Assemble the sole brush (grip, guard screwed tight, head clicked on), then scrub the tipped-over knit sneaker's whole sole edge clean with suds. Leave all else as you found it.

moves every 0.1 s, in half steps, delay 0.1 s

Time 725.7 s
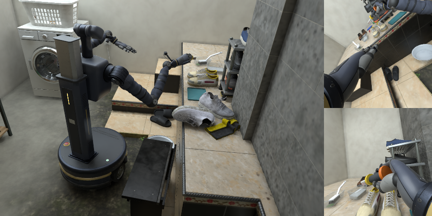C532 R564669717558531575568430476011t515532624i524564626m506554624r490543556l478541551e493725632 L426687761520598498402520508029t556396574i527356597m504347602r482355597l460377585e329680736

B503500499
B505500498
B506500498
B507500498
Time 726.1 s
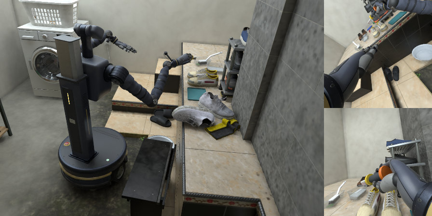C532 R564669718558531575567430476011t515532624i524564626m506554624r490543556l478541551e493725633 L427687762520598498402520509029t556396574i527356597m504347602r482355597l460377585e330680737

B508500497
B509500497
B510500497
B510500497
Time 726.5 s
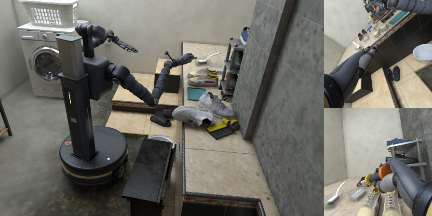C532 R566669720559531575567430476011t515532624i524564626m506554624r490543556l478541551e495725635 L430687765520598498402520509029t556396574i527356597m504347602r482355597l460377585e332680741

B510500496
B510500496
B510500497
B509500497
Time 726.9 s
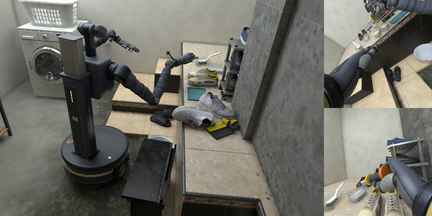C532 R569669722560531574567430475011t515532624i524564626m506554624r490543556l478541551e497725638 L433687768520598498403520510029t556396574i527356597m504347602r482355597l460377585e335680745

B508500497
B507500498
B506500499
B504500499
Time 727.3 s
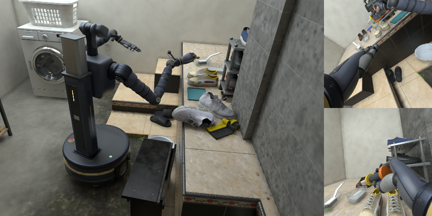C532 R571669724560531574567430474011t515532624i524564626m506554624r490543556l478541551e498725640 L436687771520598497403520511029t556396574i527356597m504347602r482355597l460377585e338680749

hold
hold
B501500500
B503500499
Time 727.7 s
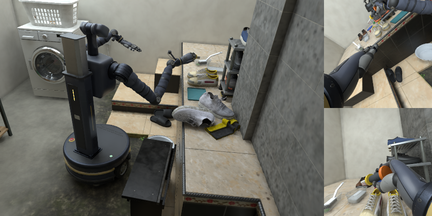C532 R572669724561531573567430474011t515532624i524564626m506554624r490543556l478541551e499725641 L436687772520598497403520511029t556396574i527356597m504347602r482355597l460377585e339680750

B505500499
B506500498
B507500497
B509500497
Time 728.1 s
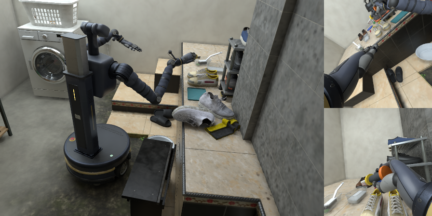C532 R573669725561531573567430474011t515532624i524564626m506554624r490543556l478541551e500725642 L438687774520598497403520512029t556396574i527356597m504347602r482355597l460377585e340680752

B510500497
B511500496
B513500495
Rt506532486 B514500495
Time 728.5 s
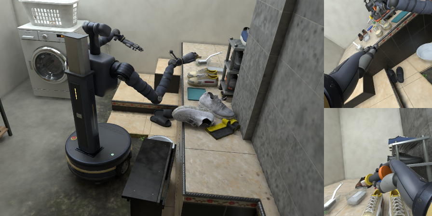C532 R576669727561531573566430473011t515532624i524564626m506554624r490543556l478541551e501725645 L441687777520598497403520513029t556396574i527356597m504347602r482355597l460377585e343680756

B515500495
B516500495
B516500495
B516500495
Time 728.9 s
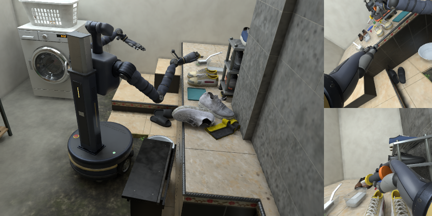C532 R580669730563531572566430472011t514533624i524564626m506554624r490543556l478541551e505725649 L446687782520598497403520514029t556396574i527356597m504347602r482355597l460377585e347680763

B517500494
B517500494
B517500494
B517500495
